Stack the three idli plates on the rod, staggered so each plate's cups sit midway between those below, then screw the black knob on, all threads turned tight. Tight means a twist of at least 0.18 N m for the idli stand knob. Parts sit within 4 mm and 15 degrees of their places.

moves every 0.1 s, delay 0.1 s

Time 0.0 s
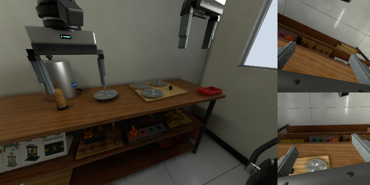C524 R543498330500600500414500449110e584478281 L461523310500600500414500449110e432482245 E470524

hold
R500498500 L500498500
R500494500e500494500 L500494500e500494500
R500488500e501487500 L500488500e500486500
R500482500e501481500 L500482500e500481500
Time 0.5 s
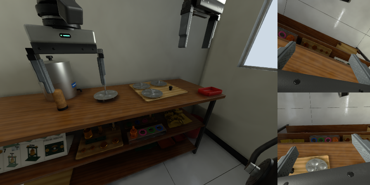C524 R543498330500600500414500449110e584478281 L461523310500600500414500449110e432482245 E470524

R500477500e499479500 L500477500e501479500
R500474500e497478500 L500474500e502479501
R500477500e498479500 L500477500e501480500
R500480500e500480500 L500480500e500480500
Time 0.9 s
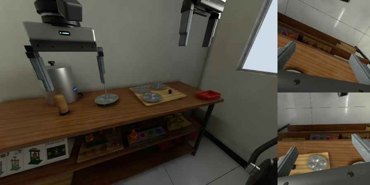C524 R543496330500600500414500449110e583478281 L461521310500600500414500449110e432483245 E470524

R500480500e500480500 L500480500e500480500
R500479500e500480500 L500479500e500480500
R500479500e500479500 L500479500e500480500
R500480500e500479500 L500480500e500479500
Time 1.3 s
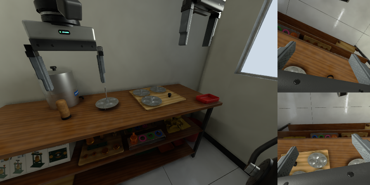C524 R543496330500600500414500449110e583478281 L461521310500600500414500449110e432483245 E470524

R500480500e500480500 L500480500e500480500
R500480500e500480500 L500480500e500480500
R500481500e501480500 L500481500e499480500
R500480500e501480500 L500480500e500479500
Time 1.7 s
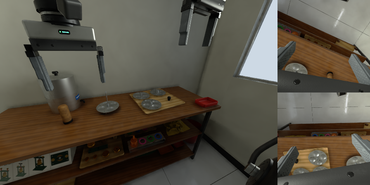C524 R543496330500600500414500449110e583478281 L461521310500600500414500449110e432483245 E470524

R500480500e500480500 L500480500e500479500
R500481500e500480500 L500481500e500480500
R500483500e502481500 L500483500e499481500
R500487500e504483500 L500487500e497481500
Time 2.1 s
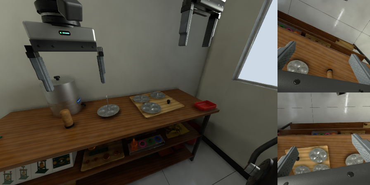C524 R543497330500600500414500449110e583477281 L461522310500600500414500449110e432482245 E470524

R500493500e503490500 L500493500e498489500
hold
hold
hold
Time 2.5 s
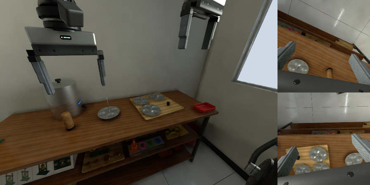C524 R543498330500600500414500449110e584478281 L461523310500600500414500449110e432482245 E470524

hold
hold
B500500495
B500500488
B500500480
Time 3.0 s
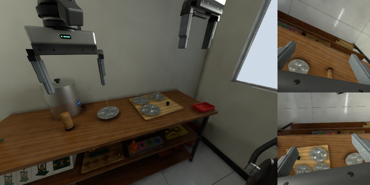C524 R543498330500600500414500449110e584478282 L461523310500600500414500449110e432482245 E470524

R501500500 L501500500 B500500472
B500500464
L501500500 B500500457
B500500451
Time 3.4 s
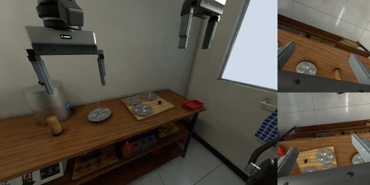C524 R543498330500600500414500449110e583478283 L461523310500600500414500449110e431482244 E470524

R501500500 B500500445
B500500439
B500500434
L501500500 B500500429
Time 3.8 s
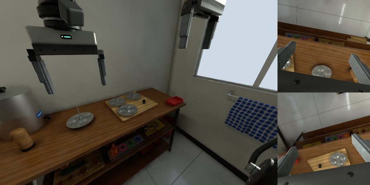C524 R544498330500600500414500449110e583478283 L461523310500600500414500449110e431482243 E470524

B500500425
B500500422
B500500420
R500500499 B500500419
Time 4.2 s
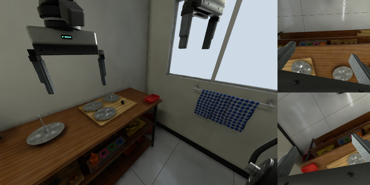C524 R544498330500600500414500449110e582478284 L462523310500600500414500449110e431482243 E470524

B500500418
B500500418
B500500418
B500500420
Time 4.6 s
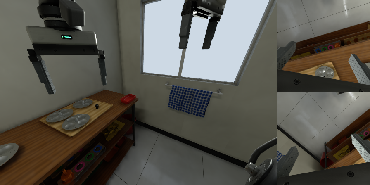C524 R544498330500600500414500449110e583478284 L462523310500600500414500449110e431482243 E470524

B500500422
B500500426
B500500430
B500500434
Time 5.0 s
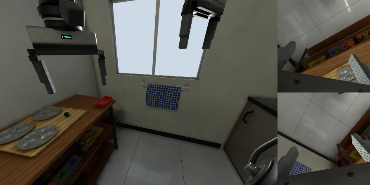C524 R544498330500600500414500449110e583478283 L462523310500600500414500449110e431482244 E470524

B500500439
B500500444
B500500451
B500500458
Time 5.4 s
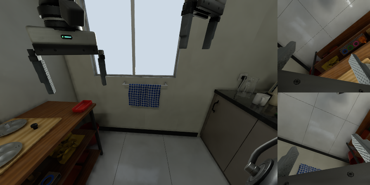C524 R544498330500600500414500449110e583478283 L462523310500600500414500449110e432482244 E470524

L499500500 B500500465
B500500472
R499500501 B500500480
B500500488
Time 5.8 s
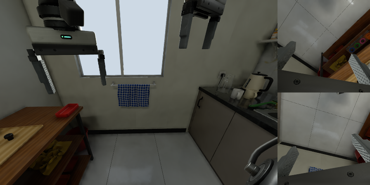C524 R544498330500600500414500449110e584478282 L461523310500600500414500449110e432482245 E470524

L499500500 B501500496
R499499500 B506500501
B516500505
B528500507
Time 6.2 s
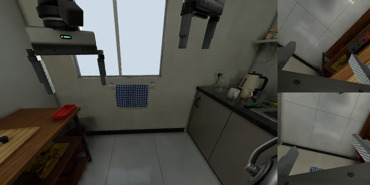C524 R543498330500600500414500449110e584478281 L461523310500600500414500449110e432482245 E470524

B538500509
B547501511
B554501513
B560501515
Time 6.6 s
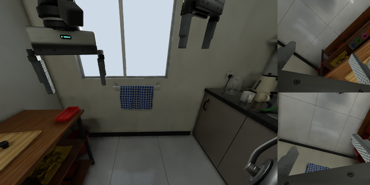C524 R543498330500600500414500449110e584478282 L461523310500600500414500449110e432482246 E470524

R499501501 B564501516
B566501516
B566501516
B564501516
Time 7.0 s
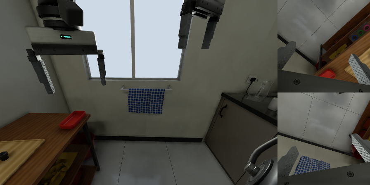C524 R543498330500600500414500449110e586478278 L461523310500600500414500449110e434482243 E470524

B560501515
B555501514
B548500512
B540500510
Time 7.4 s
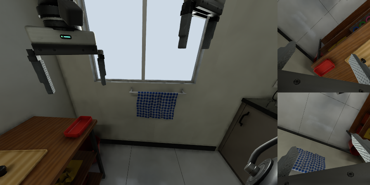C524 R543498330500600500414500449110e586478278 L461523310500600500414500449110e433482243 E470524

B530500508
B520500505
hold
hold
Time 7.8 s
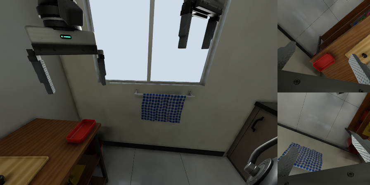C524 R543498330500600500414500449110e585478281 L461523310500600500414500449110e432482245 E470524

hold
hold
hold
hold
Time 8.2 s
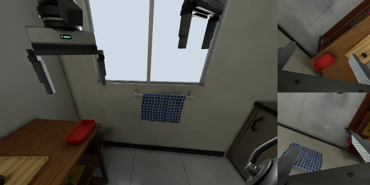C524 R543498330500600500414500449110e584478281 L461523310500600500414500449110e432482245 E470524

hold
hold
E510501
E529502
E557504
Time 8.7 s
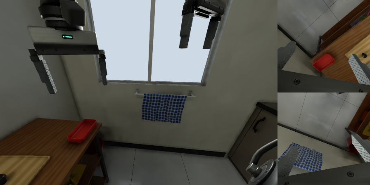C524 R545498329500600500413500450110e585478280 L463523311500600500413500450110e432482247 E471524

E587506
E614508
E636509
E653510
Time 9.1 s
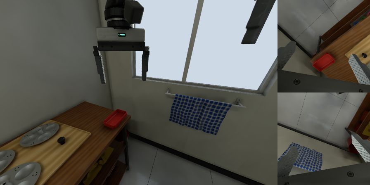C526 R586498299500600500400500494110e599477237 L504522319500600500400500494110e448481276 E497526

E663511
E666511
E661511
E650510
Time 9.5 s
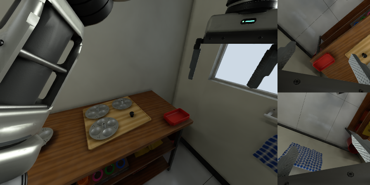C529 R611497236500600500416500554110e586476178 L557521301500600500416500554110e486480299 E533528

E631509
E607507
E578505
E547503
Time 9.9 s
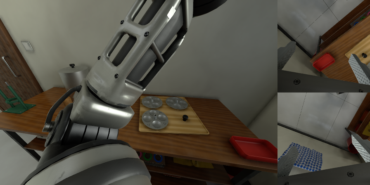C531 R599496177500600500457500590110e546475141 L587521261500600500457500590110e525480296 E565530

hold
hold
hold
hold
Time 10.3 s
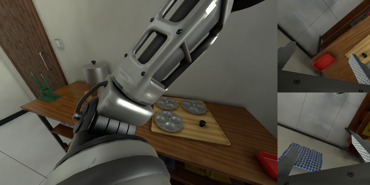C531 R592496166500600500468500595110e536475137 L590520251500600500468500595110e533479293 E572531

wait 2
L496507511501489499497
L492514523503478497492
L488519534504469495500
L486523540504463493495e470487523
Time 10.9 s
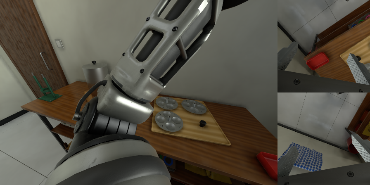C531 R592496166500600500468500595110e536475137 L587525257503600503448499585102e527477300 E572531

L485525542503460492500e472492527
L485524541502460492496e479501534
L486525542502460491500e484508537
L486525542501460490495e484513538
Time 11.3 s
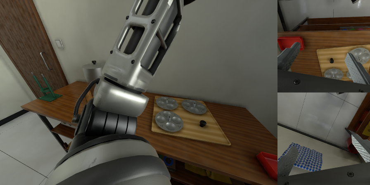C531 R592496166500600500468500595110e536475137 L582534273510599510412503548093e519475310 E572531

L485524541500460489500e484516538
L485524541500461489495e484520538
L486525541499461488500e484523537
L486524541498461486495e481523533
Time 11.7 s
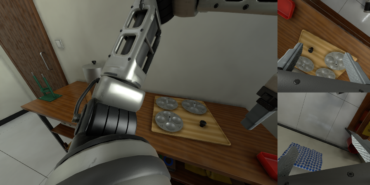C531 R592496166500600500468500595110e536475137 L575545291517597519402519491083e511482327 E572531

L485524541498461485500e478525532
L485524542497462485496e479533533
L486524542496462485500e477537532
L486524542495463484495e474539528
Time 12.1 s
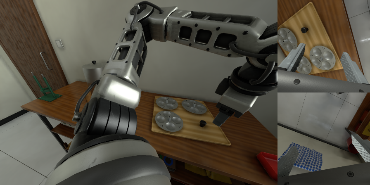C531 R592496166500600500468500595110e536475137 L569556309524593528429536439074e502494342 E572531

L485524541495463482500e471544526
L485524541494464481495e468547521
L486524541493464481500e464549517
L486524542493465480496
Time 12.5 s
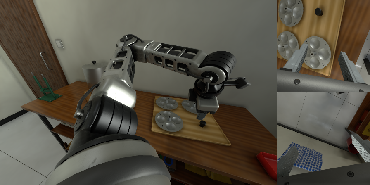C531 R592496166500600500468500595110e536475137 L562567327531588535483541411064e489514353 E572531

L486524542492466479500
L485524541491467479495
L485526541491467479500
L486530538491469479500
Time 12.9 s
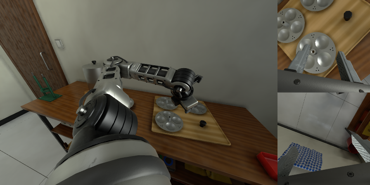C531 R592496166500600500468500595110e536475137 L556577346538582542542526413055e471533355 E572531

L489534530493477483500e473516491
L493536520495485488500e485505494
L496530511498492494500e496498499
L499521504499497498497
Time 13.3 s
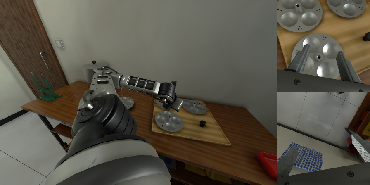C531 R592496166500600500468500595110e536475137 L551592359542577548574502433055e459541351 E572531

L500511500500499499497
L500504500
L500501499
hold
